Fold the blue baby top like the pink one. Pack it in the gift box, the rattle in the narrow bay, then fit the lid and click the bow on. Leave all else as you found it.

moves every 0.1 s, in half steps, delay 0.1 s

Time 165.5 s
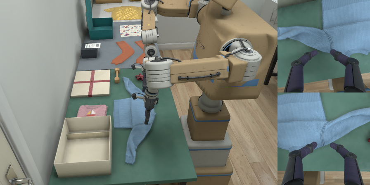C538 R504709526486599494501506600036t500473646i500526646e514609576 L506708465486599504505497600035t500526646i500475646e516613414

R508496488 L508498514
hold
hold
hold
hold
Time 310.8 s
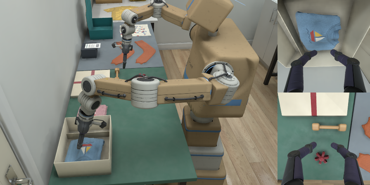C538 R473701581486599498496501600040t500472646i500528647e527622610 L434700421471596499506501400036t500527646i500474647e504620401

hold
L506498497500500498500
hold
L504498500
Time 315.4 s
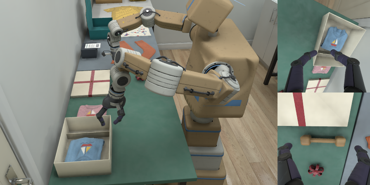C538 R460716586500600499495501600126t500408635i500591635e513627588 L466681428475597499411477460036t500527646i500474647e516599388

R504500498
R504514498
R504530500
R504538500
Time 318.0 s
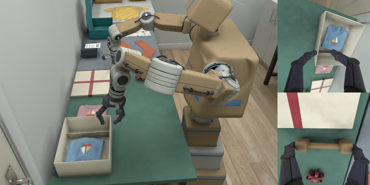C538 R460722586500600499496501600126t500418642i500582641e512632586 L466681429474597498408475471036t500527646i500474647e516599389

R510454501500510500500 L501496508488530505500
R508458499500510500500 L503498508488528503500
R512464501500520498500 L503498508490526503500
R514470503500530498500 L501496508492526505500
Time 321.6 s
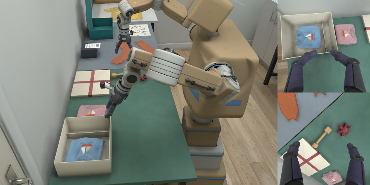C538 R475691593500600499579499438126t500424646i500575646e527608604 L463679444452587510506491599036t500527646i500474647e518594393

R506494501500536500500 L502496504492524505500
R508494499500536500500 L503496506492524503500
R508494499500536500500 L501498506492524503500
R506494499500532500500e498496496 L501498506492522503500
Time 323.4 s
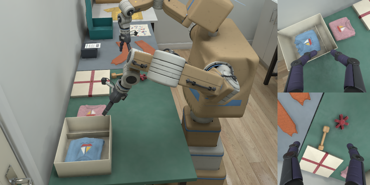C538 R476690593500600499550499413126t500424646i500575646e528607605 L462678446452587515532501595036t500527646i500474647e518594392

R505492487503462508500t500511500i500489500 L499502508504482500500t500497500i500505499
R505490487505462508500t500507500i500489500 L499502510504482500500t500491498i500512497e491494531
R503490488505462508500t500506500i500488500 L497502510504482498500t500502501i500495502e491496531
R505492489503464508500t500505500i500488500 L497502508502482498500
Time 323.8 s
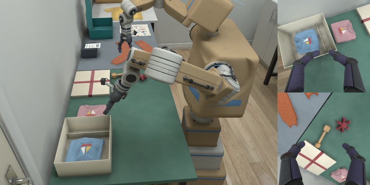C538 R477689591495600501570504428104t500440646i500560647e530606607 L461679448451586512520498598022t500521645i500483645e516594396

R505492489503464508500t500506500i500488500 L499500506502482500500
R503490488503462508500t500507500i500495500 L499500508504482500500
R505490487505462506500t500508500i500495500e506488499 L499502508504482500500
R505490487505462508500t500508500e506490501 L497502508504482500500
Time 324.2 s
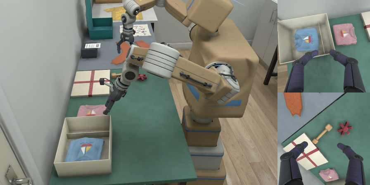C538 R477688589489599501586510450082t500448646i500546647e533605608 L460680450451587507507496600031t500524646i500477647e515593401

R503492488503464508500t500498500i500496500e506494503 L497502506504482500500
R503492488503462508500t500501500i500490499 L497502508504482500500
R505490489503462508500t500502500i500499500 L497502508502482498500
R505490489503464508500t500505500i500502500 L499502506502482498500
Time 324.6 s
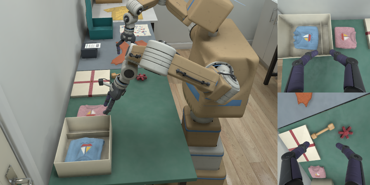C538 R477686587484599500596516477073t500451646i500541646e535603610 L459681452451587503493493600031t500524646i500477647e513594406

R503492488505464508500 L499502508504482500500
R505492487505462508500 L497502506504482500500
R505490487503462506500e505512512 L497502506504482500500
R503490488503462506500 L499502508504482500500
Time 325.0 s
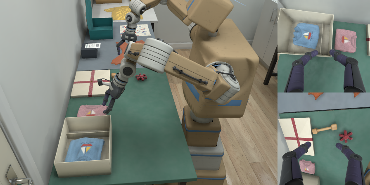C538 R477685584479598498598521504070t500456646i500542646e538602612 L458682454452588498480491598031t500524646i500477647e511595411

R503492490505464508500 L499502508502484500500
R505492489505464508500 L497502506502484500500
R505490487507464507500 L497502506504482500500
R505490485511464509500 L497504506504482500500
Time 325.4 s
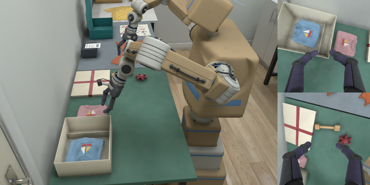C538 R477684582475597495591525532070t500456646i500542646e540604614 L457683456453588494468490594031t500524646i500477647e510596416

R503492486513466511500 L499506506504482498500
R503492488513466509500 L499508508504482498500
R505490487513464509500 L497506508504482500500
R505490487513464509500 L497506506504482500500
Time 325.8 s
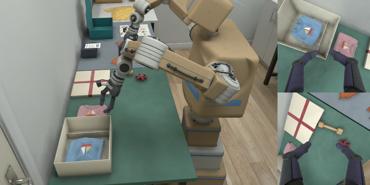C538 R477682580470595496578527556070t500456646i500542646e540603614 L456685457456589490455487588031t500524646i500477647e509598421

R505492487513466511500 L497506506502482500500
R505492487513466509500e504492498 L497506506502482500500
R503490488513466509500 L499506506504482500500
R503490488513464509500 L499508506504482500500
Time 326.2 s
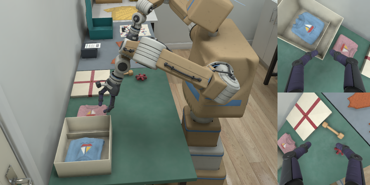C538 R478681578465593496559525577070t500456646i500542646e542602614 L455687459458590486444486581031t500524646i500477647e507601426

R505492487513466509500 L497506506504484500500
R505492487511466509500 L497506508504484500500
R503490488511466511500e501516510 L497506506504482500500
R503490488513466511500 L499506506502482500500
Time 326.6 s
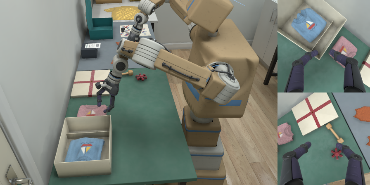C538 R478680575460591495535520592070t500456646i500542646e543601615 L454689461461590484433484573031t500524646i500477647e507603430

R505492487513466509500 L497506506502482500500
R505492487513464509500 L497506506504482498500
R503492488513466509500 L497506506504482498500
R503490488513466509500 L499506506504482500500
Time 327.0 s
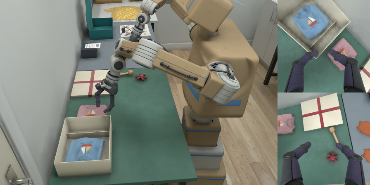C538 R478679573455589493509512599070t500456646i500542646e544603617 L453690463464591480424484563031t500524646i500477647e506606436

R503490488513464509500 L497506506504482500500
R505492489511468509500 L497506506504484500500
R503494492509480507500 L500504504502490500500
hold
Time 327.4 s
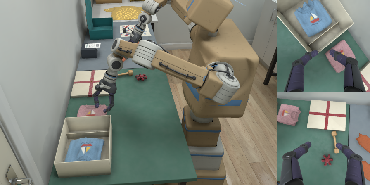C538 R478677571452587489483503599070t500456646i500542646e546604618 L452692465468592478416483552031t500524646i500477647e506610441

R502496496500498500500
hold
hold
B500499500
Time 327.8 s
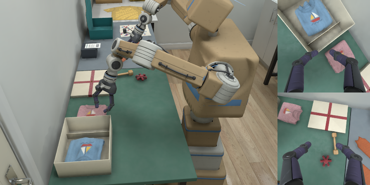C538 R478677571451586489479501598070t500456646i500542646e546604619 L452693465468592478415483551031t500524646i500477647e506610441

B498492500
B495480500
B492467500
B490458500
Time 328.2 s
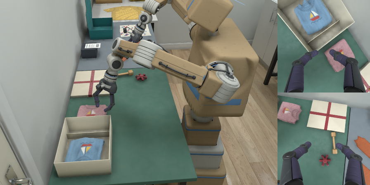C538 R479677573451587489480501598070t500456646i500542646e547604623 L453693468468592479416483551031t500524646i500477647e508610445

B490454499
B491459499
B492467500
B495480500
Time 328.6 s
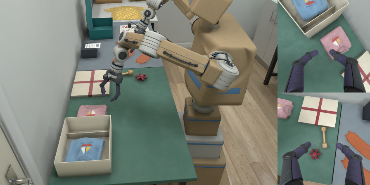C538 R484677593451586488480502598070t500456646i500542646e552604640 L458692488468592478416483551031t500524646i500477647e512610463

B498491498
B500499490
B500500479
R504498504 B500500467
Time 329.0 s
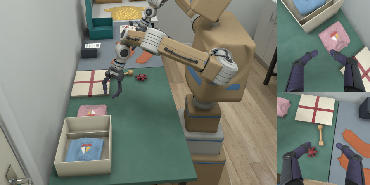C538 R486677598451586489481501598070t500456646i500542646e555604645 L459693493468592479416483552031t500524646i500477647e513610468

B500500456
B500501446
B500501438
B500500431
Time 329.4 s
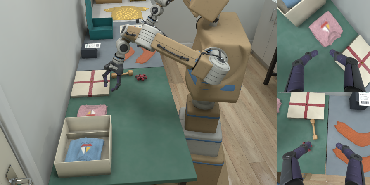C538 R498677611450586495493502600070t500456646i500542646e572604649 L457693510466592483423483562031t500524646i500477647e508610479

B500500427
B500500423
B500500420
B500500419
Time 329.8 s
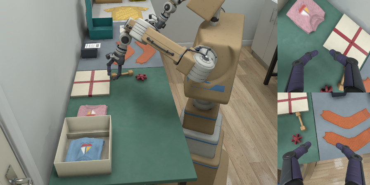C538 R520677629450586506515501599070t500456646i500542646e600604650 L459693538463592490438483577031t500524646i500477647e502610497

B500500423
B500500427
B500500434
B500500440
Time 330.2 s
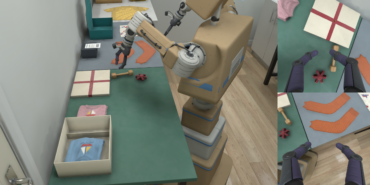C538 R547677642453586517536501593070t500456646i500542646e630604645 L467693568461592499457483589031t500524646i500477647e500610518

B500500451
B500500461
B500500472
B500500484
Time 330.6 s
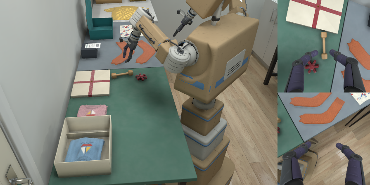C538 R566677647456586524550501587070t500456646i500542646e649604637 L476693586462592505471483594031t500524646i500477647e501610532

hold
hold
hold
hold
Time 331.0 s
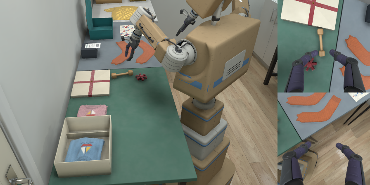C538 R570677648457586525553501585070t500456646i500542646e652604636 L478693589462592506474483595031t500524646i500477647e501610534

L494520495
L485542493
L481552492500498500500
L481550492
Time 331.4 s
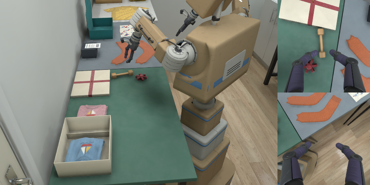C538 R570677648457586525553501585070t500456646i500542646e652604636 L477697589462592506474483595031t500524646i500477647e500613535

L482550493502498501500
L482550493
L482552493
L482548493501498498500
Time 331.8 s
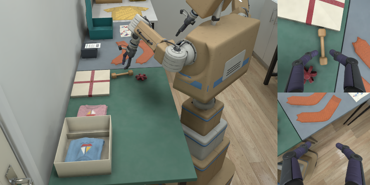C538 R570677648457586525553501585070t500456646i500542646e652604636 L472709588462592505472483595031t500524646i500477647e498621535

L487538497
L493528496
L497524497
L497522497e503532505
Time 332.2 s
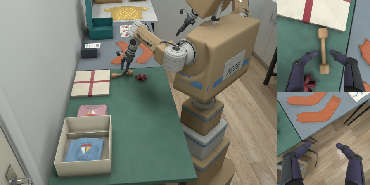C538 R570677648457586525553501585070t500456646i500542646e652604636 L470718588462592505471483594031t500524646i500477647e498628536

L494522498
L495522496
L500512497
hold
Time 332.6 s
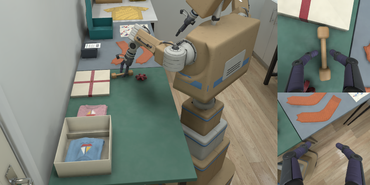C538 R570677648457586525553501585070t500456646i500542646e652604636 L469723588462592505471483594031t500524646i500477647e498633536

L501498496
hold
Lt500495500i500505500
hold
L501500496t500495500i500505500
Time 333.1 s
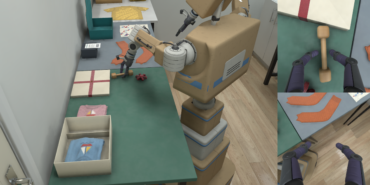C538 R570677648457586525553501585070t500456646i500542646e652604636 L469724588462592505471483594026t500522646i500479647e498634537

Lt500495500i500505500
Lt500495500i500505500
Lt500495500i500505500
Lt500495500i500505500
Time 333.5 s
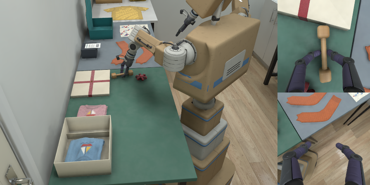C538 R570677648457586525553501585070t500456646i500542646e652604636 L469724588462592505471483594014t500515646i500485647e498634537

Lt500499500i500505500
Lt500496498i500506497
Lt500491496i500514494
Lt500485493i500521490
Lt500485493i500521490
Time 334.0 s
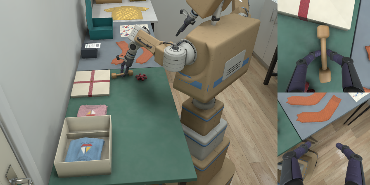C538 R570677648457586525553501585070t500456646i500542646e652604636 L469724588462592505471483594010t500514646i500487646e498634537

L503492497t500485493
L503488497t500488495i500518492
L501486496t500492497i500512495
L501486496t500494498i500510496
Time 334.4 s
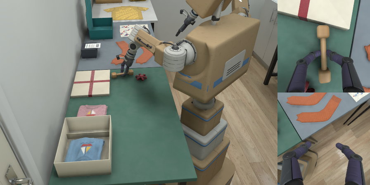C538 R570677648457586525553501585070t500456646i500542646e652604636 L469723588462592505471483594008t500512645i500488646e498633537

L501480496
L504474495i500510496
L505472494
L505472494
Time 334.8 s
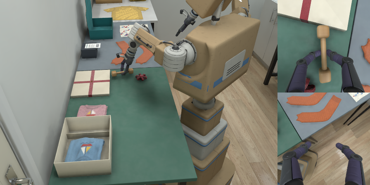C538 R570677648457586525553501585070t500456646i500542646e652604636 L469720588462592505471483594009t500513646i500488646e498631536

hold
L503492497
hold
hold
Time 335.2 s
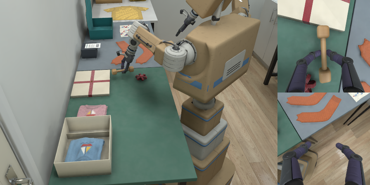C538 R570677648457586525553501585070t500456646i500542646e652604636 L470717588462592505471483594009t500513646i500488646e497628536

L497482492503508500500
L492468488507518498500
L489460488510520498500t500492497i500511496
L488460487510520498500t500491497i500512495
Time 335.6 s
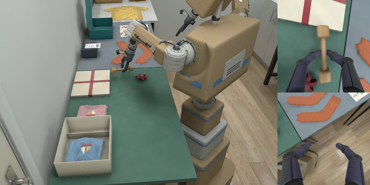C538 R570677648457586525553501585070t500456646i500542646e652604636 L469714587463592510477481595009t500513646i500488646e493624532

L480466483510524498500t500491496i500513494
L470472477511528496500t500490496i500514494
L465476473514530496500t500489495i500517493
L464478472514530496500t500487495i500519492
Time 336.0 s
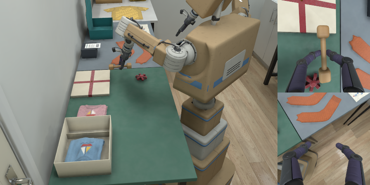C538 R570677648457586525553501585070t500456646i500542646e652604636 L465707585467592523494474596008t500513646i500488646e482617521

L465478473514528496500t500486494i500521490
L465478473511528496500i500522489
L465476473513530498500
L464476474514530496500
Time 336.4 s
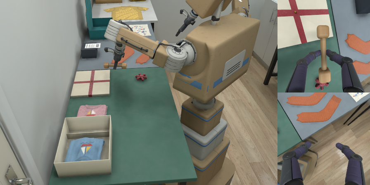C538 R570677648457586525553501585070t500456646i500542646e652604636 L458703580476589538514465593008t500512646i500488646e472615504

L464476474514530496500t500487494i500519491
L464476474514530496500t500486494i500521490
L464476474513528498500t500488495i500518492
L464478474511528496500t500487494i500521490
